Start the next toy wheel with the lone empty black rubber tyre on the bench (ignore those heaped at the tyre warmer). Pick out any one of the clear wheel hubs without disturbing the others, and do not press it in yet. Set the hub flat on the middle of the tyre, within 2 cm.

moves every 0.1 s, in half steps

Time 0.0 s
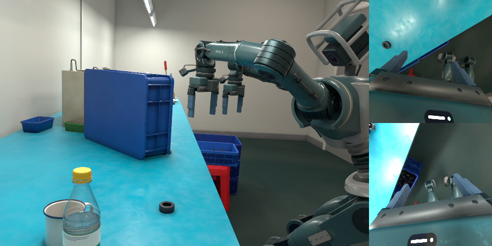C511 R558551597500600499565501576110e625511629 L519543513501600500566499576110e558493449

hold
R506500505 L498508496500498500500
R518500513 L498524490500494503496
R533500523 L496542480502490504500
R547500532 L492558472502486504495
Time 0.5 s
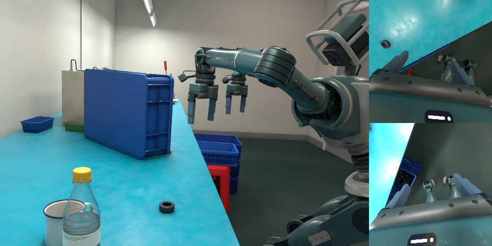C511 R563551601499600500565501576110e628512633 L519550510499600501561500579102e558498446

R551500536e549494547 L492564472500482506500
R550500534e547484540 L494564474499480507500
R548500533e547488537 L495560478501482508500e507556480
R551500533 L496568480501480508495e518504481
R556500539 L496582480502472510500e522474487
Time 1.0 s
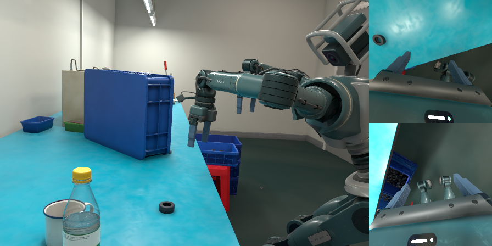C511 R577551611499600500565501576110e642510645 L517569504491600501545503589096e560512440

R554500538 L499592489502468510495e510484495
R547500532 L504592508501468511500
R536500523 L507576535501468511495
R525500516 L509556557502468513500
R515500510 L507534569502466513495e468662544
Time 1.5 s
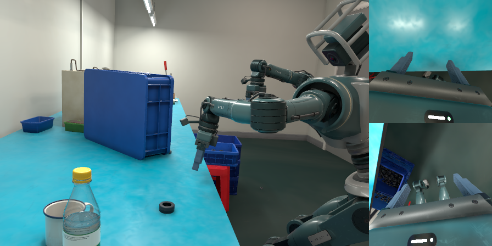C511 R587551618499600500565501576110e653511652 L519589513481598498514504599082e556528442

R506500505 L502520578504466511500
L500510584502468513495
L501506585502466513500e470588598
L501500585502466513494e465544596
R500500500 L500496587502466513500e462512594
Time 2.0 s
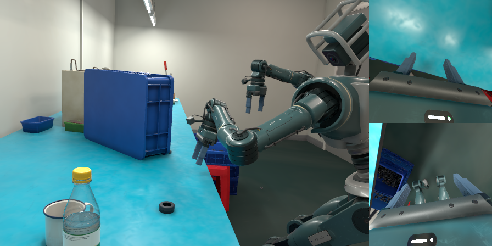C511 R588551619500600500565500576110e654511652 L519590536471595492482502598070e547556465

L499494588504468511495e465496594
L497494590504468511500e468488596
L495494590502466513494e471478599
L490494592502466513500e477470601
L483494594504468511495e484464602
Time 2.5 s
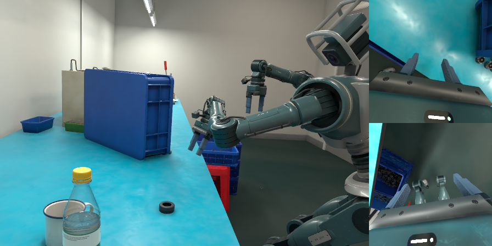C511 R588551619500600500565500576110e654511652 L517589562464592483451497587055e538552493

L475496597504470511500e492456606
L465496594504472511495e501458603
L455498590505474510500e514472604
L450502584502478507497e526480599
L448504571502488504500
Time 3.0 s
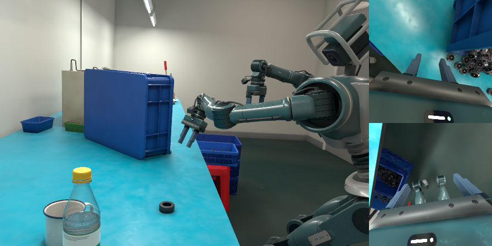C511 R588551619500600500565500576110e654511652 L505588586461588475432490573046e540542523

L449504559502494501500
L453506546
L460506534503502500497
L471506522
L483506514
